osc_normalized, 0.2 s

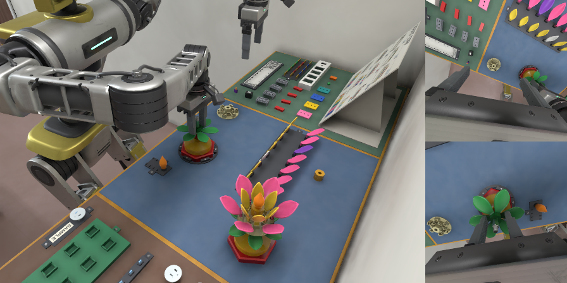R 310 87 96, 0 0 -100, -21 -98 0, 38. L 388 308 259, 0 0 -100, 0 -100 0, 110. Base. Camera 607 -522 633, -28 69 -66, 92 39 1

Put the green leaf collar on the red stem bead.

[0.000, 0.001, 0.066, 0.000, 0.000, 0.000, 0.30, 0.000, 0.000, 0.000, 0.000, 0.000, 0.000, -1.00, 0.000, 0.000, 0.000]
